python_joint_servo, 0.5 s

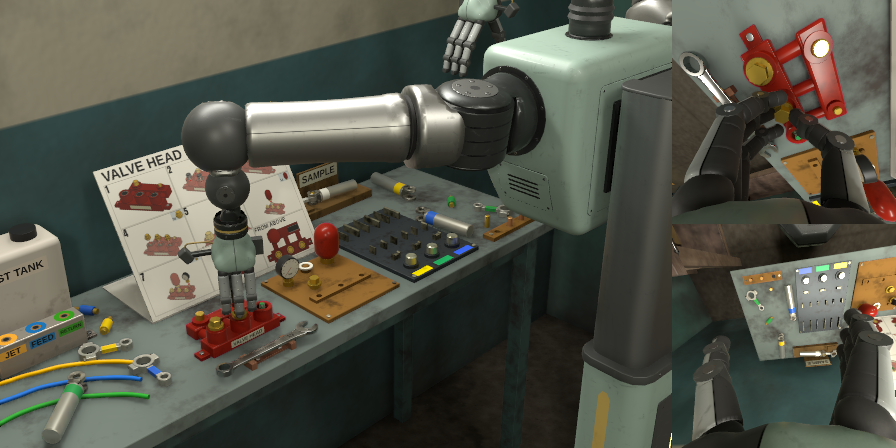R joints 151 36 -132 110 -75 43 62, 476 -240 396, 0 0 -100, 0 100 0, 126, tips 0 -75 145, 23 74 147, 0 74 147, -23 74 147. L joints 98 63 -119 103 -68 -1 -80, 476 394 62, -1 0 -100, 88 -47 -1, 14, tips 0 14 145, 23 -6 144, 0 -17 147, -23 -6 144. Torso joints 785. Base. Camera -694 1105 873, 70 -57 -43, -64 -77 -3
right.servo_j([2.639, 0.621, -2.310, 1.919, -1.301, 0.757, 1.080])
right.gripper.move(0.126)
right.move_thumb(0.000, -0.075, 0.145)
right.move_index(0.023, 0.074, 0.147)
right.move_middle(0.000, 0.074, 0.147)
right.move_ring(-0.023, 0.074, 0.147)
left.servo_j([1.706, 1.099, -2.070, 1.790, -1.193, -0.022, -1.388])
left.gripper.move(0.014)
left.move_thumb(0.000, 0.014, 0.145)
left.move_index(0.023, -0.006, 0.144)
left.move_middle(0.000, -0.017, 0.147)
left.move_ring(-0.023, -0.006, 0.144)
torso.move(0.785)
base.move(0.000, 0.000, 0.000)

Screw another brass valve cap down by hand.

right.servo_j([2.640, 0.620, -2.310, 1.918, -1.302, 0.758, 1.079])
left.servo_j([1.754, 1.092, -2.135, 1.804, -1.161, -0.011, -2.046])
left.gripper.move(0.011)
base.move(0.000, 0.000, 0.001)
